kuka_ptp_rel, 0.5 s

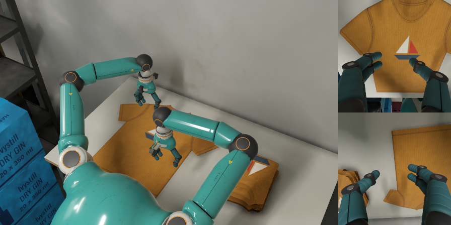R joints 136 39 -74 111 111 -89 10, 358 40 145, 0 0 -100, -4 100 0, 62, tips 0 -42 146, 12 37 147, -12 37 147. L joints 141 77 -105 88 -67 87 -53, 562 297 146, 0 0 -100, 4 -100 0, 60, tips 0 41 145, 12 -35 146, -12 -35 146. Torso joints 352. Camera -362 -589 1327, 55 46 -70, 60 -80 -5

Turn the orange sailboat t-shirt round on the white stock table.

R: PTP_REL {A1 -0.13, A2 -5.95, A3 -1.13, A4 3.10, A5 -2.43, A6 3.18, A7 7.19}
R: GRIP(62.2)
R: SET_thumb({thumb_x 0.0, thumb_y 0.7, thumb_z 0.1})
L: PTP_REL {A1 -5.41, A2 -15.98, A3 1.92, A4 -16.30, A5 1.05, A6 -1.84, A7 -0.14}
L: GRIP(62.6)
L: SET_thumb({thumb_x 0.0, thumb_y 7.9, thumb_z 1.8})
L: SET_index({index_x 0.0, index_y -12.4, index_z 1.1})
L: SET_middle({middle_x 0.0, middle_y -12.4, middle_z 1.1})
